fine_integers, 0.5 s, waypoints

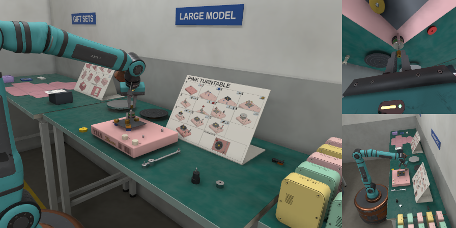R 415 448 118, -10 39 -91, -97 -23 0, 13. Base. Camera 579 -756 460, 2 95 -30, 100 -1 3
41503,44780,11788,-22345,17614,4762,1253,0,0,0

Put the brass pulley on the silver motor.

41426,44760,10080,-22268,17716,4748,29,17,6,1
